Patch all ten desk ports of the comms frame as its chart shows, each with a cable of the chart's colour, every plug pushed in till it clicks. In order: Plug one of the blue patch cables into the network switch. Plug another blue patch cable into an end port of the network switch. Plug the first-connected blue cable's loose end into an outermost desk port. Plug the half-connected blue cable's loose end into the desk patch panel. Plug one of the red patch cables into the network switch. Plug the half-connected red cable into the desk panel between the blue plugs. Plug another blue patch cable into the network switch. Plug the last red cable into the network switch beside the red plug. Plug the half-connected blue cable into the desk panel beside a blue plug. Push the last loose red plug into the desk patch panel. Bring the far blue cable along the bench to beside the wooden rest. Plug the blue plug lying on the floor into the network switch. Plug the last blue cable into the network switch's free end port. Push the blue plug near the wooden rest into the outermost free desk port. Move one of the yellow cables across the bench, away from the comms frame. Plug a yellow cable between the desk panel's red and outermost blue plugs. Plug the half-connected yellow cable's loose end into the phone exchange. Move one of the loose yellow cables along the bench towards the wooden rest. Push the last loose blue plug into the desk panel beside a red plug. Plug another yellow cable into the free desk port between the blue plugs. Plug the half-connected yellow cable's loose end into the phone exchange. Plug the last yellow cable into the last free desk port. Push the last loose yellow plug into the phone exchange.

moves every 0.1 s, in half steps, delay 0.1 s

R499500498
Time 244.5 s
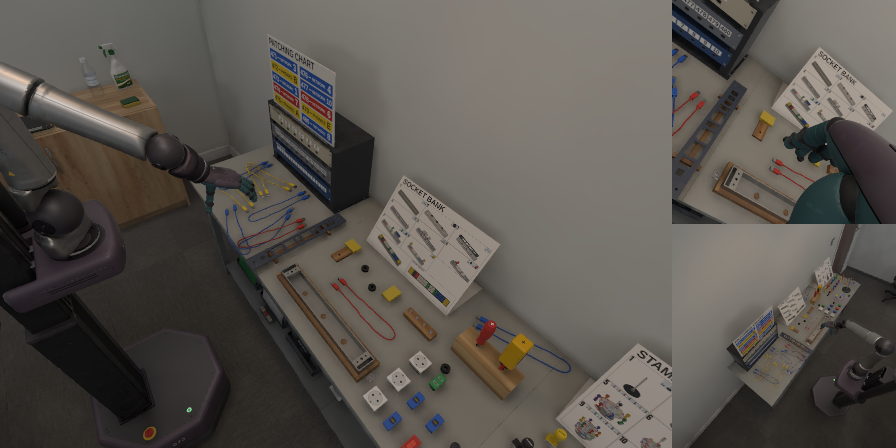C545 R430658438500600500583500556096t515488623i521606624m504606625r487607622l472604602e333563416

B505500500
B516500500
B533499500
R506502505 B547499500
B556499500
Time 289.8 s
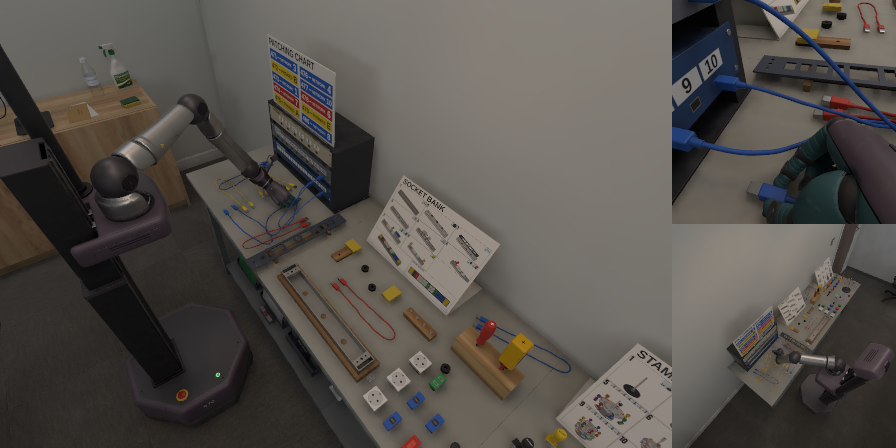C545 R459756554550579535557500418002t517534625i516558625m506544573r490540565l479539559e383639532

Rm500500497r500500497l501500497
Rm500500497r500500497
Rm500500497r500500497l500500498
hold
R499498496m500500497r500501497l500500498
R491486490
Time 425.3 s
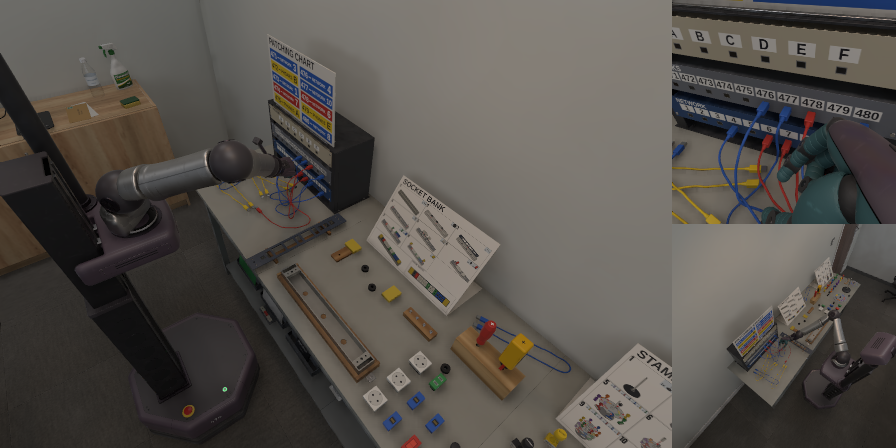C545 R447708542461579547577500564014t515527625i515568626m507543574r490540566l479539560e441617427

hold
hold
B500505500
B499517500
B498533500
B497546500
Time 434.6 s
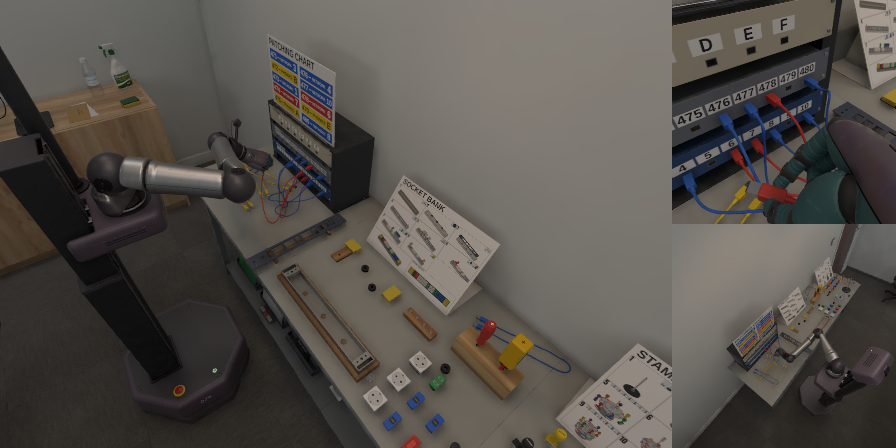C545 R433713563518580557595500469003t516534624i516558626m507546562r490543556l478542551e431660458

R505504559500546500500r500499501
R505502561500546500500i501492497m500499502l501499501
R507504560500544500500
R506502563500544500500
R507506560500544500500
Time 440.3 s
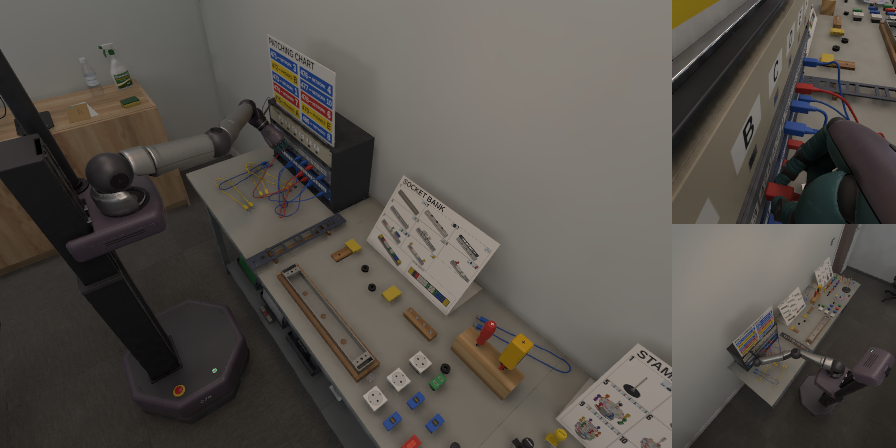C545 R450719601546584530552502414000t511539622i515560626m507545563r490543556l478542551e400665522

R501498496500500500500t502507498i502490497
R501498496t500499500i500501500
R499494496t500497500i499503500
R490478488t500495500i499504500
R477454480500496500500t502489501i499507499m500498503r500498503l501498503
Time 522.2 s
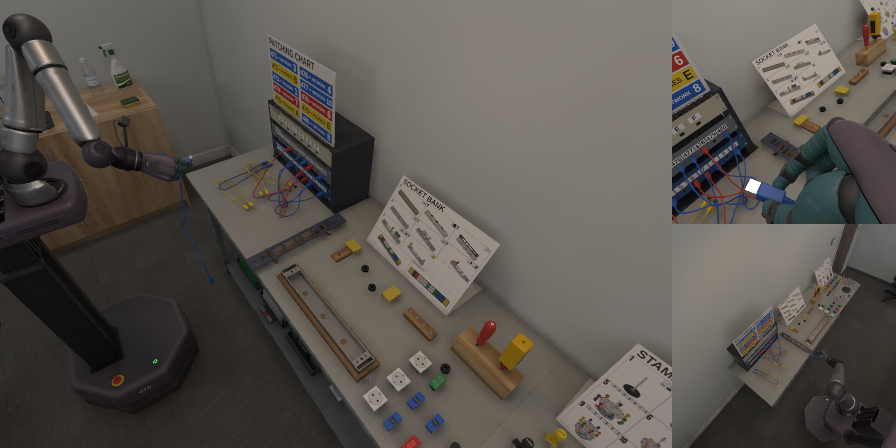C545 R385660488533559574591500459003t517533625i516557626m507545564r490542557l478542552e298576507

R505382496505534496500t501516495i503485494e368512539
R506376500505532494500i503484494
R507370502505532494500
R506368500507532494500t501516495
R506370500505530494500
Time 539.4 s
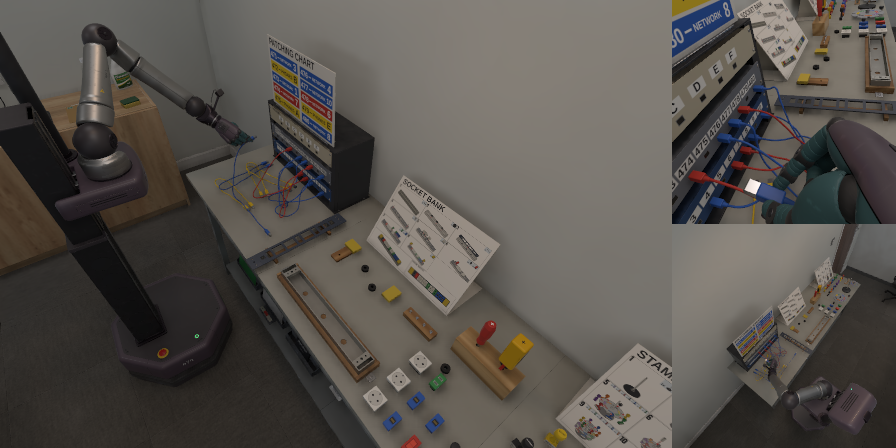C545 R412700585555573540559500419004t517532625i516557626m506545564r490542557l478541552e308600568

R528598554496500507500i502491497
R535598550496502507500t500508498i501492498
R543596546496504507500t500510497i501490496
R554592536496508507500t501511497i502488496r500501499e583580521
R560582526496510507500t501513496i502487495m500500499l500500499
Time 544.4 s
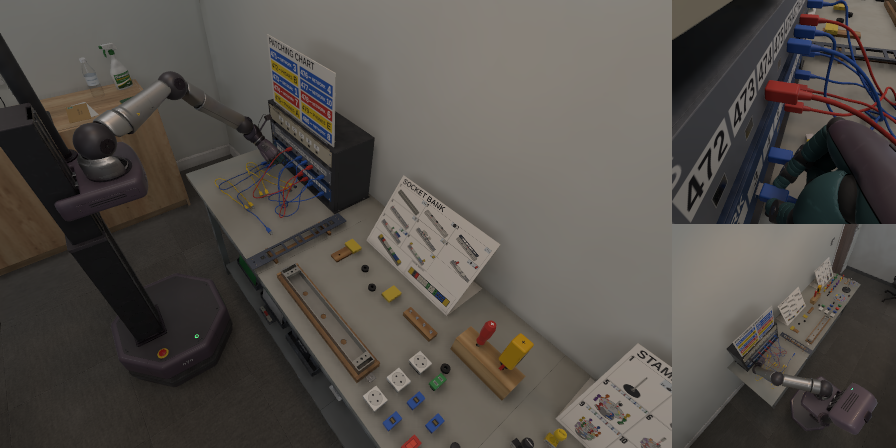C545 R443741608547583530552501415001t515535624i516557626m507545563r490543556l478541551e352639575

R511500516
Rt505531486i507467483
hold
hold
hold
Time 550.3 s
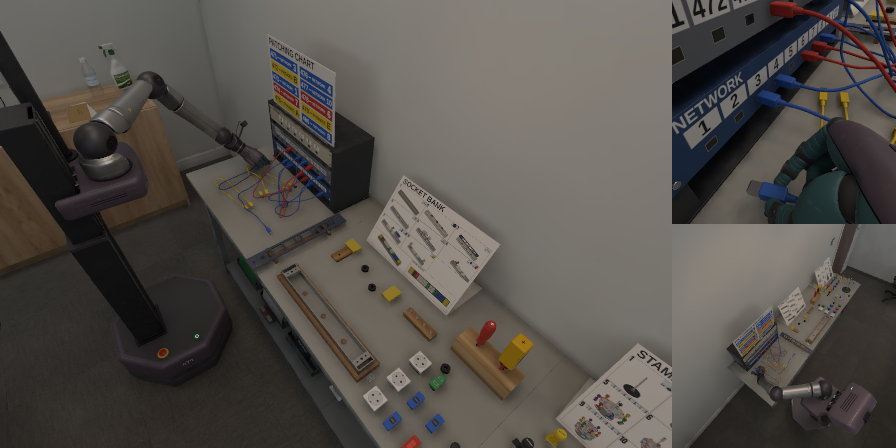C545 R421746615542579544572500431003t515534624i516559625m506544565r490541558l478541553e329637582

R537384456499526502500t501506498i501494498r500501499l500500499e535400469
R537388456499526502500
R533398457498524501500t501508498i501492498r500501499
R532408459498524501500t501507498i501494498m500501499r500501499l500501499
R532434468500520500500t501506499
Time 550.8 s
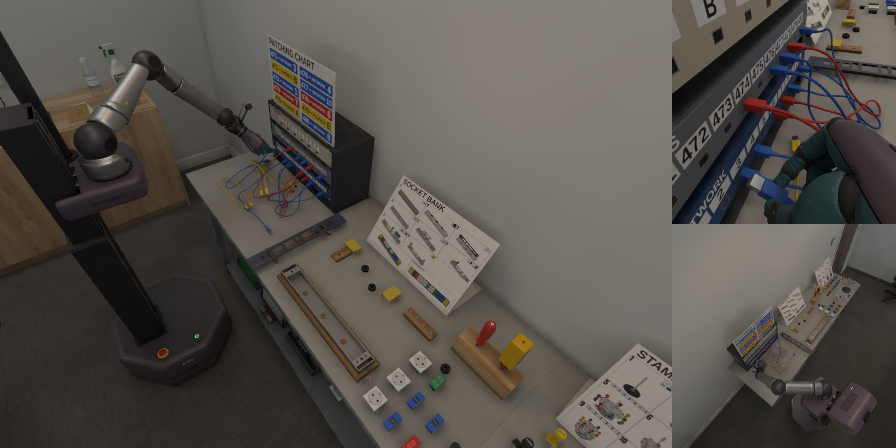C545 R428725607548580536560500420003t516534624i516559625m506544565r490542558l478541552e335620577

R539468482500516500500t501507498l501500500
R538496495500512500500t501508498i501493498l501500500
R533508507t501509497i501492498r500500499
R523506508t501510497i501491497m500500499l500500499
R512504505t501511496i501489496
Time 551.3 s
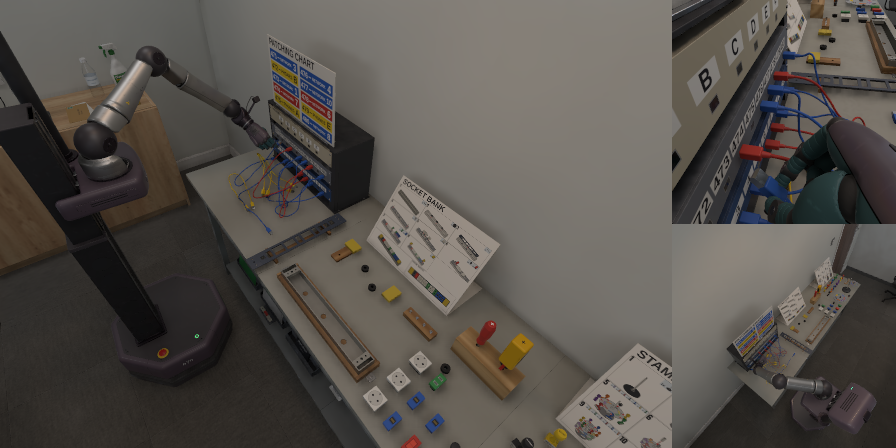C545 R436718604552580530550500413000t516536624i516558625m506545564r490543557l478542552e342617573

Rt501512496i502488496
hold
hold
hold
R499498496509500508500e507490494
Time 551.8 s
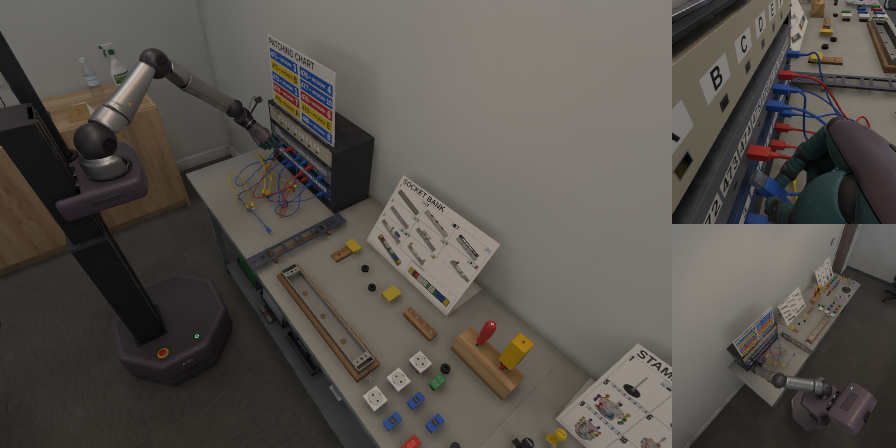C545 R437718605552580529550500413001t516536624i517558625m506545563r490543556l478541551e343619573

R501498496518500513500
R502498493526500517500e536460467
R504498491526500519500
R502498491527498521500
R502498493525498520500
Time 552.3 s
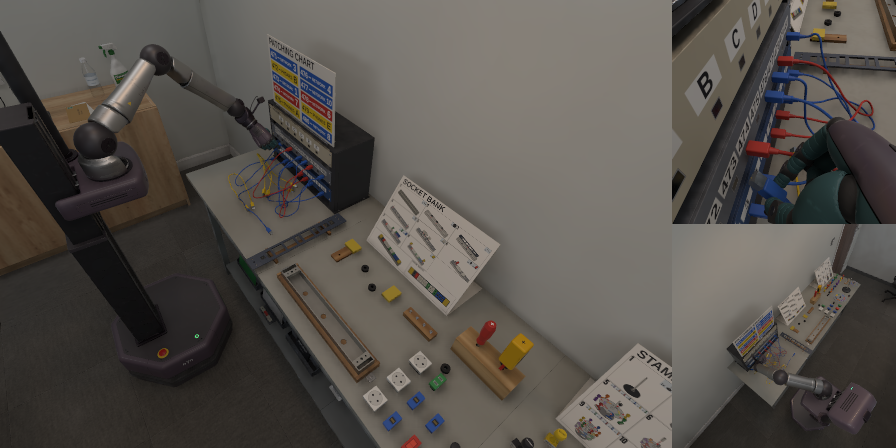C545 R437719604545580539549515414002t516535624i516559625m506545563r490543556l478541551e348613569

R501498496518500513500
hold
hold
hold
hold
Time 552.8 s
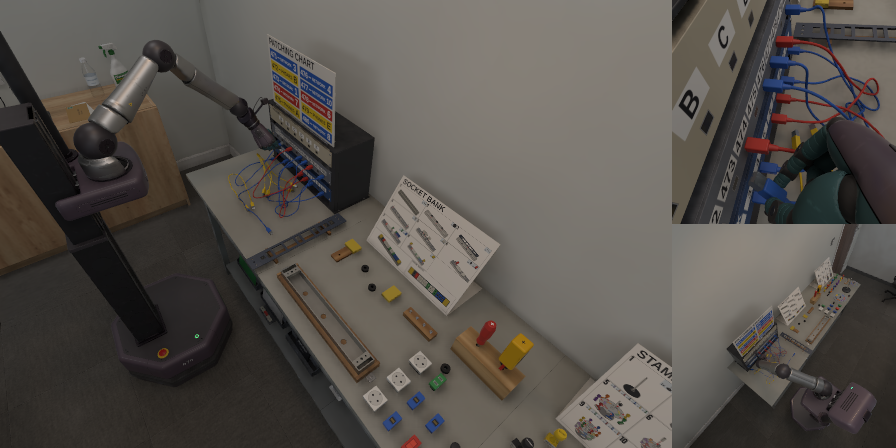C545 R438719604538579549547529417002t516535624i517559625m506545563r490543556l478541551e353609563

hold
hold
R498498499489498491500
R496498501476498482500
R493498504465498475500
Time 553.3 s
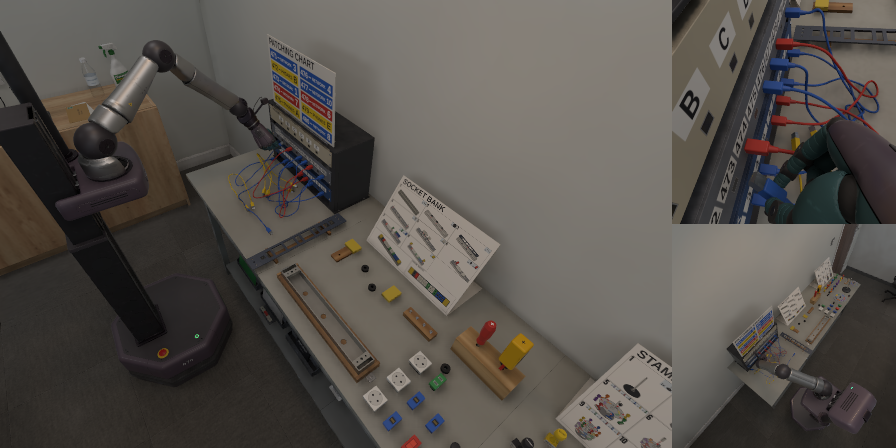C545 R438718604539580546548525416002t516535624i517559625m506545563r490543556l478541551e353609564

R495498504465500473500
R497498503465500473500
R497498503465502473500t503513496i502486495
R495498504463502473500
R495498504465502475500
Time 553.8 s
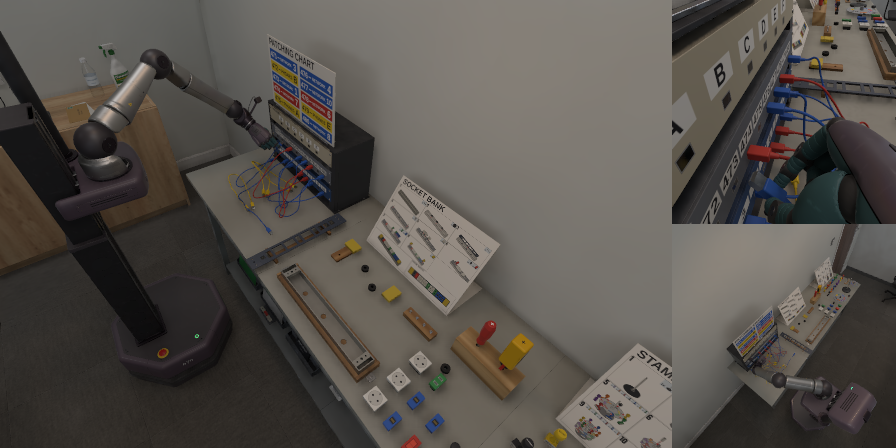C545 R437718605555580525550493414002t516535624i517559625m506545563r490543556l478541551e344619573

R496500501475500480500
hold
R499498498
hold
hold
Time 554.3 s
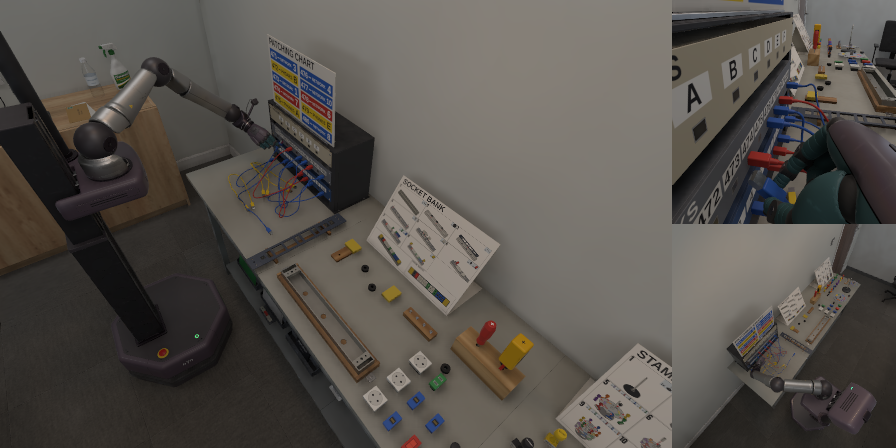C545 R437718605563576514548476416002t517535624i517559625m506545563r490543556l478541551e340628578

hold
hold
hold
hold
hold
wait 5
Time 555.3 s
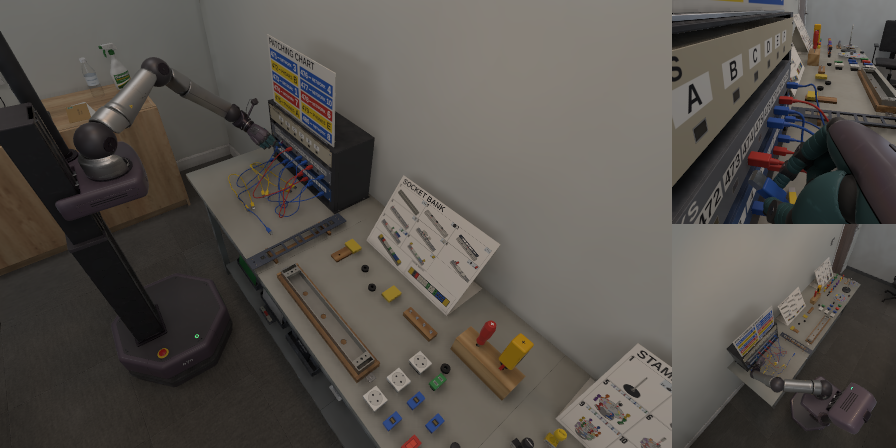C545 R437718605563576514548476416002t517535624i517559625m506545563r490543556l478541551e340628578

hold
hold
hold
hold
hold
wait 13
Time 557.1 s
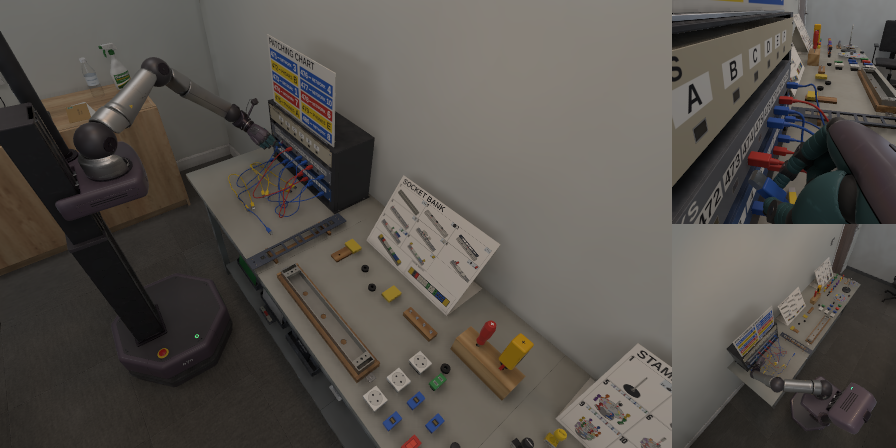C545 R437718605563576514548476416002t517535624i517559625m506545563r490543556l478541551e340628578

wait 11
R493502504505498503500
R484508511510496507500
R473514522518490511500
R465522529523486516500e491478496
R461540537526484517500t500511497i501488496e489490499
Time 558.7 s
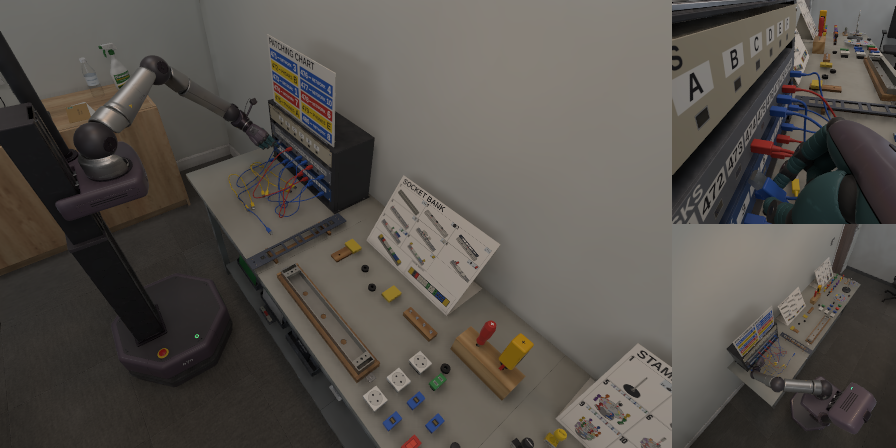C545 R433721609558578523553486417002t517535624i517558625m506545563r490543556l478541551e339625577

R458558535524484518500t500506498i500493497
R464580527516486512500t500505499i500495498
R472592517509488508500t501506498i501494498m500500501
R479594508i501495498r500500501l501500501
R487588504502494501500t500506498m500499501e494572516
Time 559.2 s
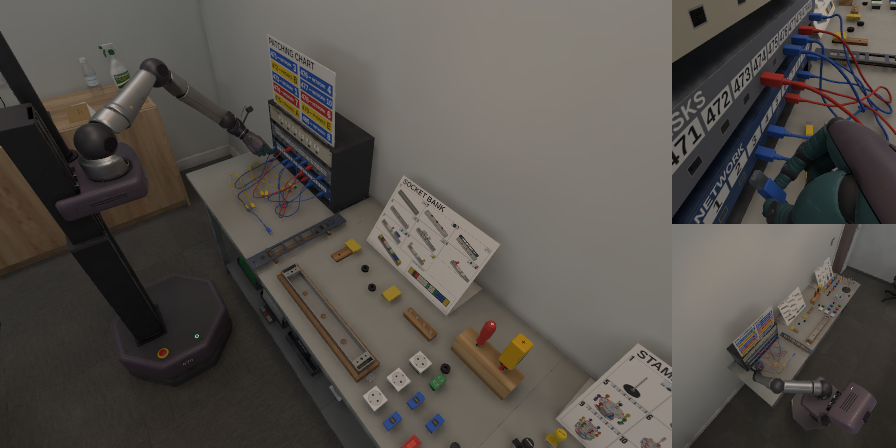C545 R426736615548579537561499421003t517534624i516559625m506545563r490543556l478541551e338629578

R492578500
R494568500
R496556499
R498546499
R499534498
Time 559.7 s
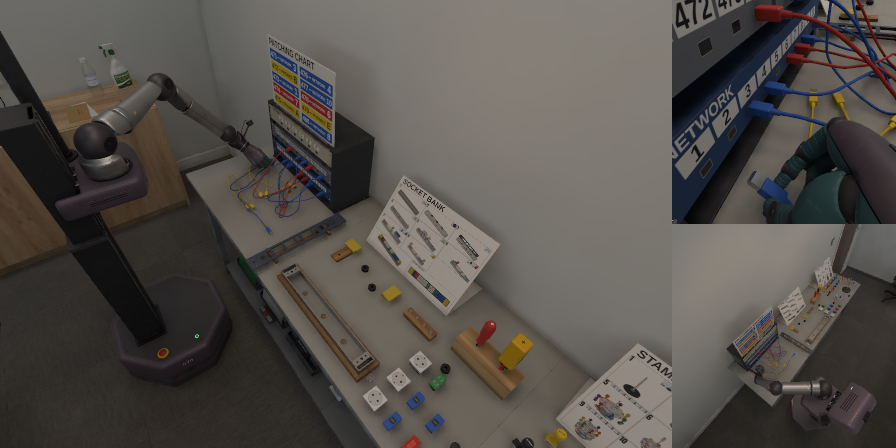C545 R425751616547579538563500422003t517534624i516559625m506544564r490543557l479541552e338643581

R499524496
R499512496
hold
hold
hold
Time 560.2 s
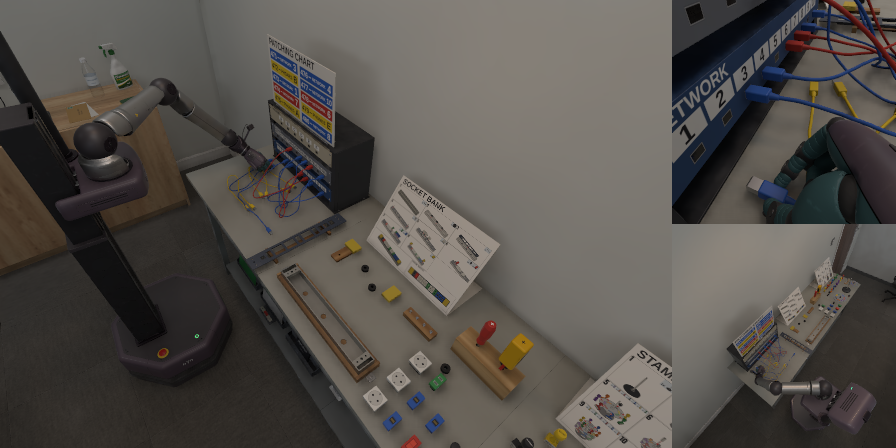C545 R425756616547579538563500422003t517534624i516559625m506544564r490543557l479541552e339648581

R499486496
R497474497
R494456500
R492446502498500501500
R493442510495502504500e501456496
R492448517491504505500
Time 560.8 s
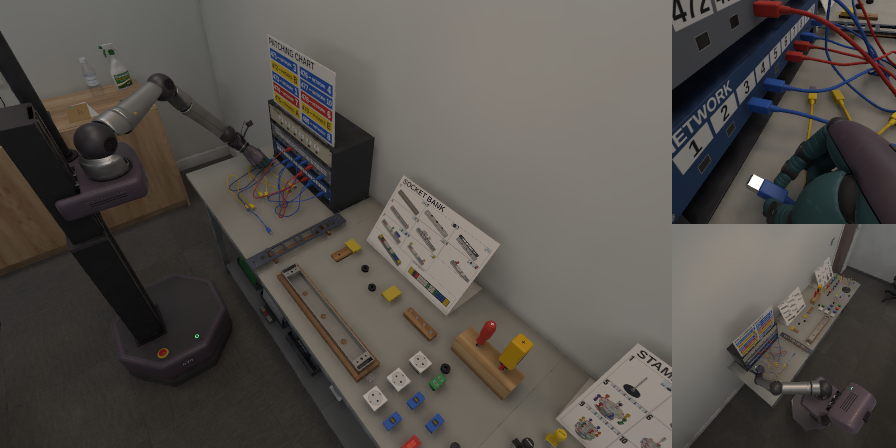C545 R424750616547579538563500422003t516534624i516559625m506544564r490543557l479541552e338642581

R498458521491506505500
R505468524491506505500
R509480518
R510488514
R508496506
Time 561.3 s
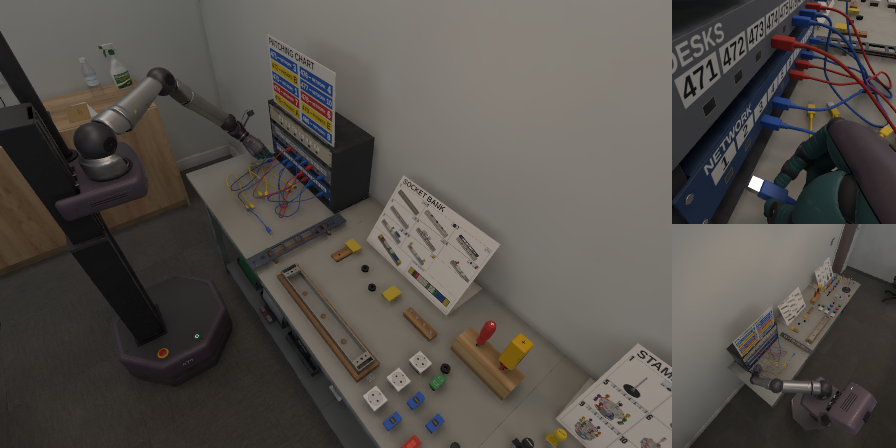C545 R424742621546583532560497420003t516534624i516559625m506544564r490543557l479541552e341637579

hold
R501498498
hold
hold
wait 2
R499504498504506507500
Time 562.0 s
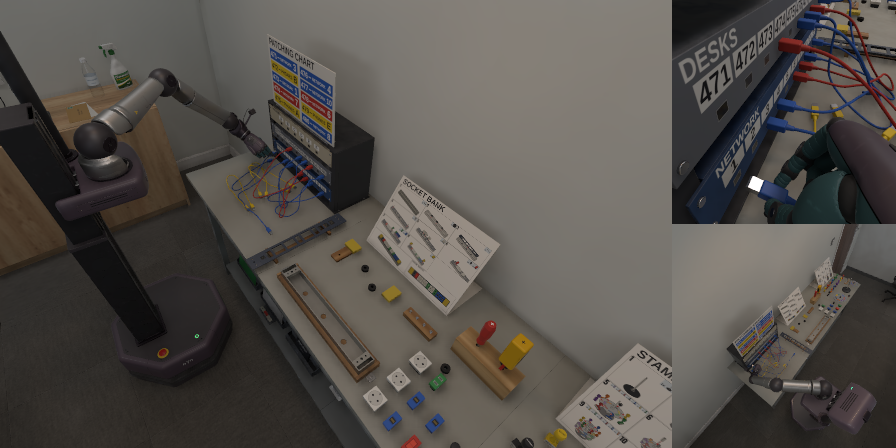C545 R425741622546583531560497420003t516534624i516559625m506544564r490543557l479541552e342638579

R501508498508512512500
R508508500508512512500
R514504504
R515500508
R512496507
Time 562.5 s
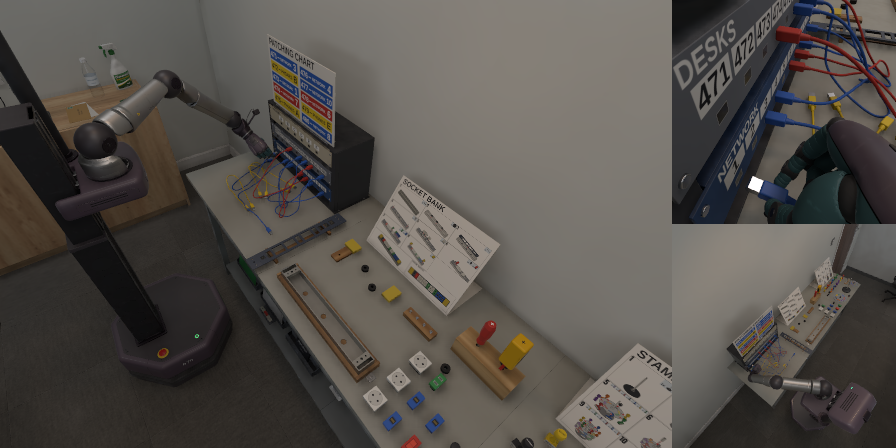C545 R426743622542585532555504417003t515534624i516559625m506544564r490543557l479541552e346639578

R512496505
R510496505500500500500
R505492503
R502490499
R500488500t503507498i501493498
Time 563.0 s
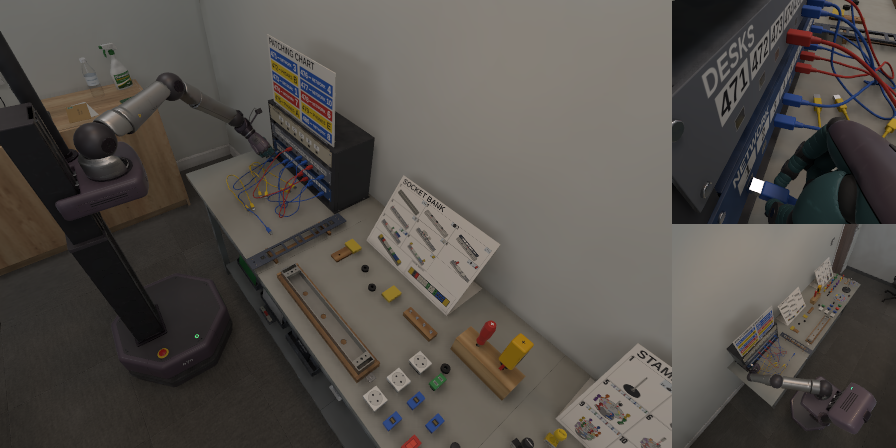C545 R428742624542585532555504417003t515534624i516559625m506544564r490543557l479541552e348641577

Rt503509498i501491498
Rt503510497i502490497m500501499r500500499
Rt502511497i502488496l500500499
Rt502512496i502486495
Rr500501499
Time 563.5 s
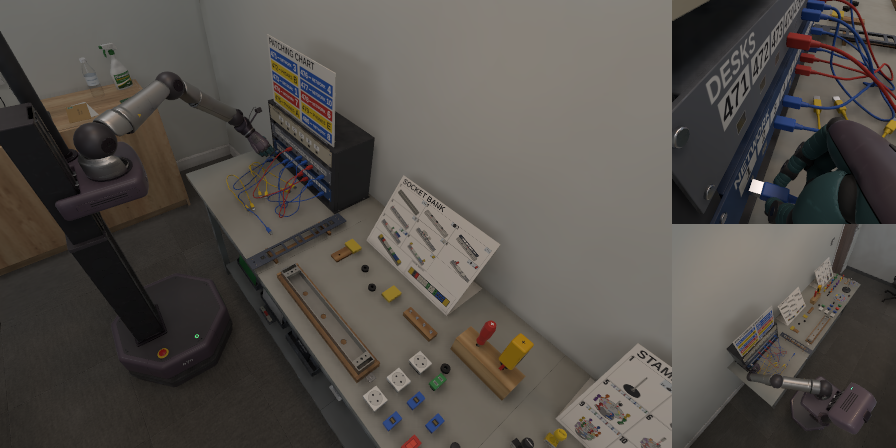C545 R428741624542585532555503417002t515535624i516559625m507545563r490542556l478541551e348640577

R499498496t503513496
R491498490
R485498486t503512496
R485498486t501507498i501491497m500500499
Rt501504499i501494498m500499500
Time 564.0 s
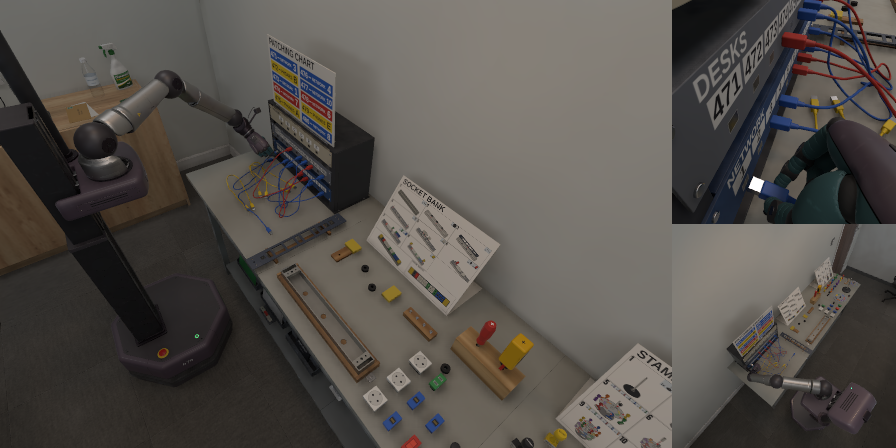C545 R427741623542585532555503417002t517535624i516559625m507545563r490543556l478541551e348639577

R496498495t500505499m500499501r500499501l500500501
hold
Rm500500501
hold
R499502496
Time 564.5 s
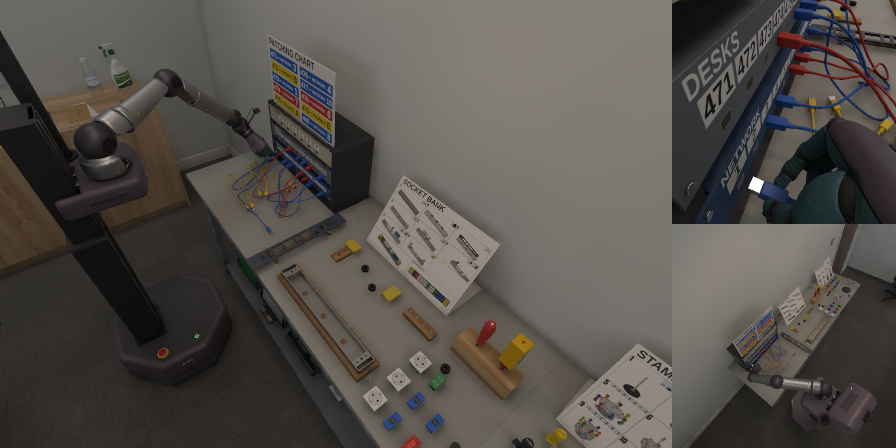C545 R426741622542585532555504417003t517534624i516559625m507544564r490542557l478541552e347638577

R501510496
R501514498
R504510501
R507502502
R509496504
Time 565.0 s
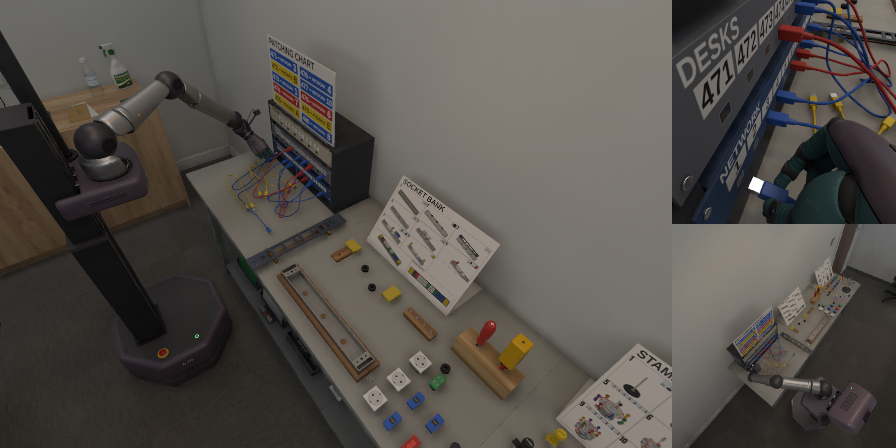C545 R427743622542585532555503417003t517534624i516559625m507544564r490542557l478541552e348640577

R509496504
R510496505
R507496502
R504492499
R502488499t501507498m500500501
